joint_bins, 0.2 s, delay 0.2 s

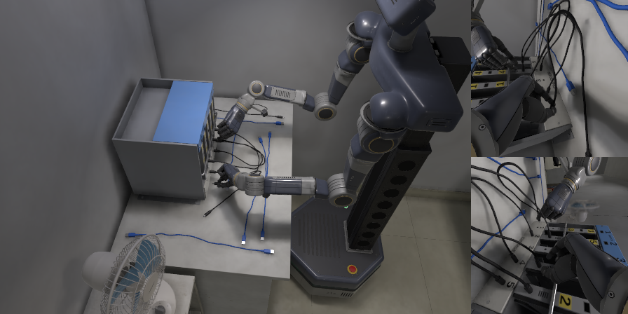R joints -3 19 1 83 46 -62 -114, 586 -64 146, 73 8 -67, -6 100 6, 9, tips 15 30 124, 15 64 125, 7 44 74, -10 40 66, -21 39 60. L joints 1 11 3 78 47 -55 -121, 564 120 63, 70 4 -71, -7 100 -2, 0, tips 14 -37 124, 16 -58 126, 7 -45 63, -10 -43 56, -22 -42 51. Torso joints 630. Base. Camera 391 948 1234, 8 -63 -77, -99 -11 -2

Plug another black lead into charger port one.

128 128 128 128 128 128 128 22 128 128 128 128 128 128 128 128 128 128 128 128 128 128 128 128 128 128 126 128 129 127 0 128 128 128 128 128 128 128 129 129 128 129 129 129 129 130 128 128 128 128
